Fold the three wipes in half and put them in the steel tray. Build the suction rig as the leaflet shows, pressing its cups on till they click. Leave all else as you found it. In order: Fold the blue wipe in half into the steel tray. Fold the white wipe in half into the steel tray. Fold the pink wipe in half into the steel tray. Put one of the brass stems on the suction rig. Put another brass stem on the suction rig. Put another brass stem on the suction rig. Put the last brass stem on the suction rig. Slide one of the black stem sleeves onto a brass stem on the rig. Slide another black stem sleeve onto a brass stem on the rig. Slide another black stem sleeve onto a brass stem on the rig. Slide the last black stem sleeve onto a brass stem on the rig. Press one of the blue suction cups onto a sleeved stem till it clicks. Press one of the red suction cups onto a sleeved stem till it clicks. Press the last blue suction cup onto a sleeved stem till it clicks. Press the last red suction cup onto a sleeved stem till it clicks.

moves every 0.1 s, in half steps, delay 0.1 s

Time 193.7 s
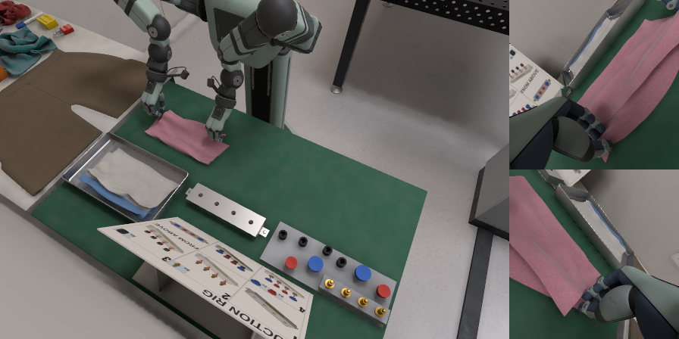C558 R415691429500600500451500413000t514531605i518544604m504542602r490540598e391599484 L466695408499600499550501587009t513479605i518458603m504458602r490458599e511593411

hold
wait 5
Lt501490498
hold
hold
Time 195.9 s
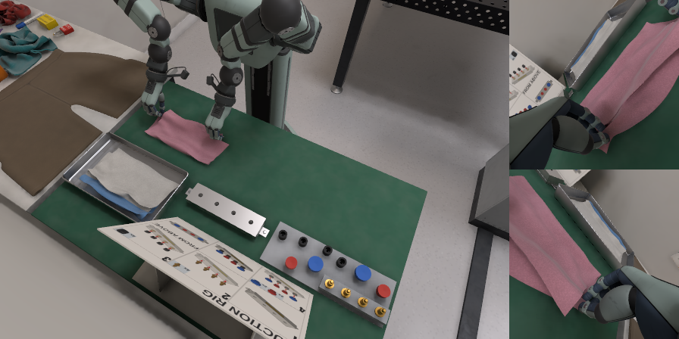C558 R415691429500600500451500413000t514531605i518544604m504542602r490540598e391599484 L466692407500600499550501587000t514470605i518457604m504457603r490458599e513591412

L501494503
L502496501
hold
L502498501
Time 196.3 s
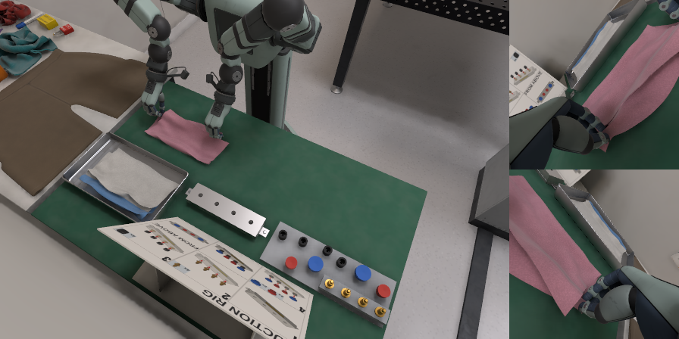C558 R415691429500600500451500413000t514531605i518544604m504542602r490540598e391599484 L466691407500600499550501587000t514470605i518457604m504457603r490458599e514590413

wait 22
Li499505497m500504497r501504497
hold
hold
Lm501503497r500501499
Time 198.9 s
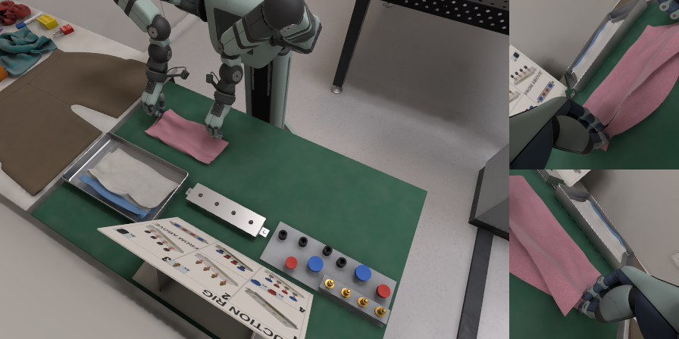C558 R415691429500600500451500413000t514531605i518544604m504542602r490540598e391599484 L466691407500600499550501587000t514470605i517457603m503458602r491461597e514590413

hold
hold
hold
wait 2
R502490501 L500492500
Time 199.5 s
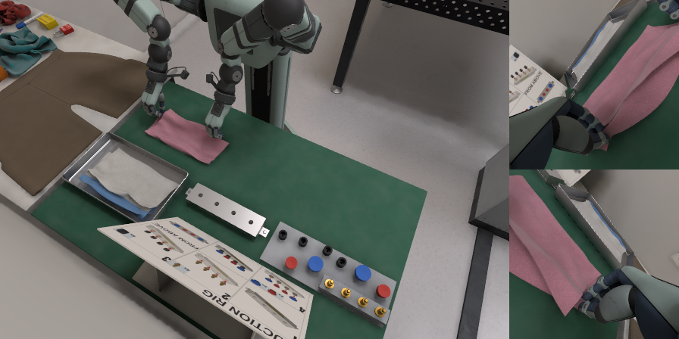C558 R415691429500600500451500413000t514531605i518544604m504542602r490540598e391599484 L466691407500600499550501587000t514470605i517457603m504459600r491462596e514590413

R502482501 L498484496
R503472499 L497474493503500499500
R501466498 L495468492
R499462497501502503500 L493466488
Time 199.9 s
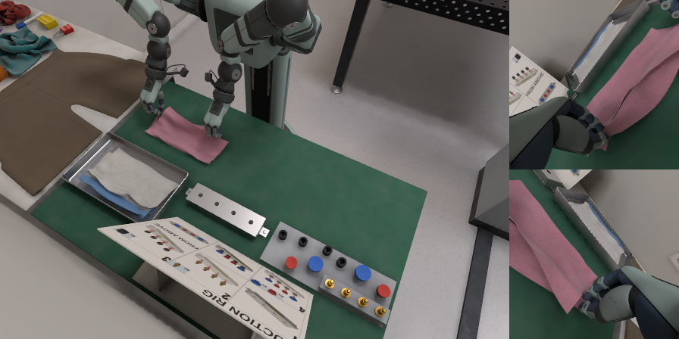C558 R415688428500600500451500413000t514531605i518544604m504542602r490540598e391597486 L466688406500600500550500587000t514470605i517457603m504459600r491462596e517589413

R499464497 L493466488
R499464497 L492466487
R498466496 L492468487
R496468495 L492468487
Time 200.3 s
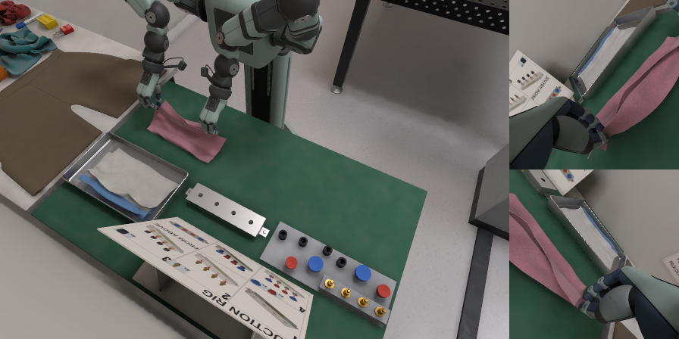C558 R414680427499600500450500413000t514531605i518544604m504542602r490540598e393593489 L464681404500600501550499587000t514470605i517457603m504459600r491462596e522586415

R494468491 L491470485
R493470488e494500513 L489470483
R493470486 L489470483
R492470487 L489470483
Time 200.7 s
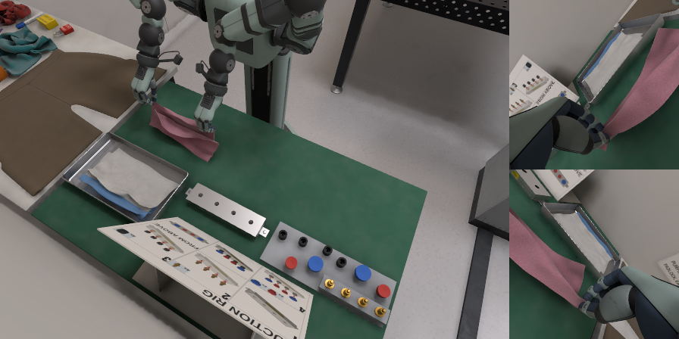C558 R413673425499600500450500413000t514531605i518544604m504542602r490540598e393591493 L461674400500600501550499587000t514470605i517457603m504459600r491462596e526584416

R490470486 L489470483
R490470486 L489470483
R490470486 L489470483
R490470486 L491470485500498500500
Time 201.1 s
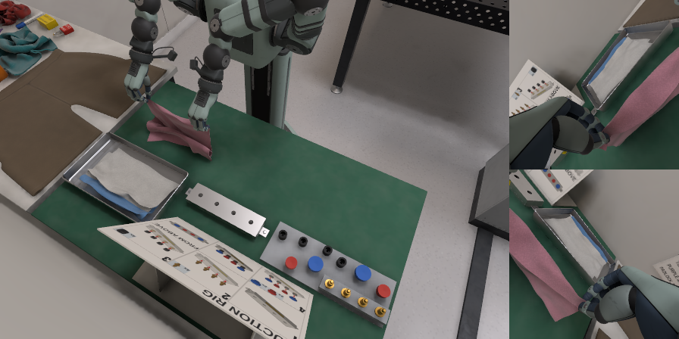C558 R411667422500600500450500413000t514531605i518544604m504542602r490540598e393590495 L459668396500600500550499587000t514470605i517457603m504459600r491462596e528583417

R490470486 L490470486e503500499
R490468489 L490470489
R492468490497500501500 L490468489499500502500
R491468492 L490466489
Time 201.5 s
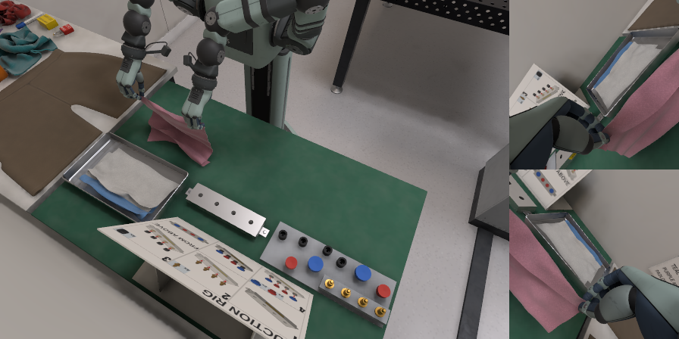C558 R408661419499600500450500413000t514530605i518544604m504541601r490540598e394588497 L456662393500600501549499587000t514470605i517457603m504459600r491462596e528583418

R491468492496500502500 L491466492496500502500
R489466491496500502500 L491468492
R491466492496500502500 L491468492496500502500
R491466492495500504500 L489466491495500504500
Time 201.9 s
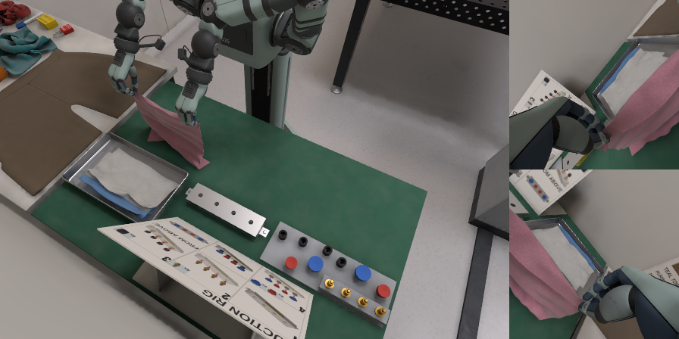C558 R406654417499600498450497413000t514530605i518543604m504541601r490540598e395587499 L454655390499600499550502587000t514470605i517457603m504459600r491462596e529581420

R490466493495500504500 L490466493493500503500
R490466493495500504500 L491466496493500503500
R490466493493500503500 L491466496495500504500
R491466496493500503500 L491466496495500504500
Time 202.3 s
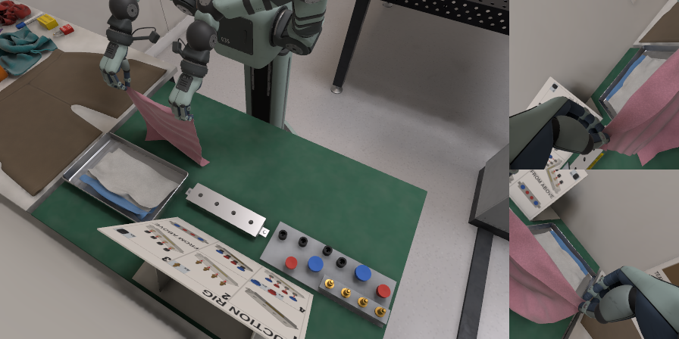C558 R403647415496600494450493414000t514530605i518544604m504541601r490540598e396585501 L451648388497600494549506587000t514470605i517457603m504459600r491462596e528579422

R492466497495500504500 L491466496495500504500
R492466497495500504500 L489466498495500504500
R492466497e498500503 L491466499496500502500
R491466499496500502500 L491466499494500501500
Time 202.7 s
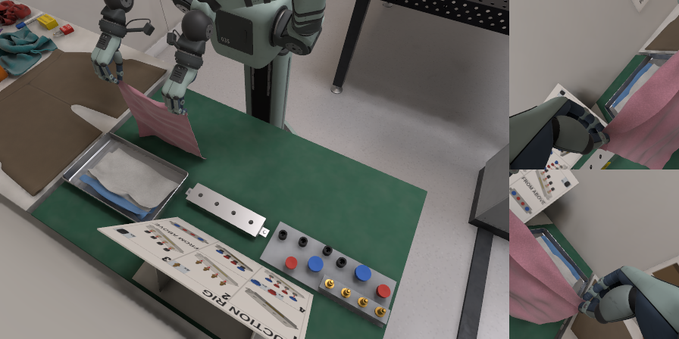C558 R401639413494599490450488414000t514530605i518544604m504541601r490540598e397584503 L448640386494599491549511586000t514470605i517457603m504459600r491462596e528578425

R491468499493500503500 L491466499493500503500
R491464499493500503500 L490464501495500504500
R493464500495500504500 L492464502495500504500
R492468502495500504500 L493470500495500504500
